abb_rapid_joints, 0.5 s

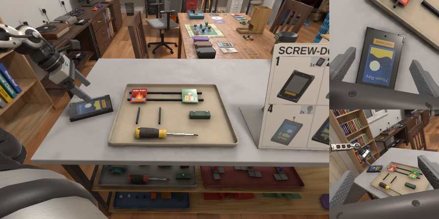R joints 60 35 -4 119 -75 78 0, 375 -107 440, 24 96 -15, 97 -25 -5, 110. L joints 37 110 -61 94 -50 52 -61, 339 541 88, 37 -25 -89, -55 -83 0, 93. Torso joints 353. Base. Head 34 43. Camera 108 47 431, 60 41 -68, 57 -82 0
T_ROB_R: MoveAbsJ [59.8,35.3,-4.3,119.0,-74.8,77.6,0.5], vmax, fine, tool0;
T_ROB_R: g_MoveTo 110.0;
T_ROB_L: MoveAbsJ [36.9,109.9,-60.9,94.2,-49.6,51.8,-60.9], vmax, fine, tool0;
T_ROB_L: g_MoveTo 93.2;
Set_torso [352.8];
Set_base [0.0,0.0,0.0];
Set_head [34.5,42.9];

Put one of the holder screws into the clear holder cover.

T_ROB_L: MoveAbsJ [26.6,105.7,-43.8,103.2,-65.2,53.4,-27.9], vmax, fine, tool0;
T_ROB_L: g_MoveTo 70.2;
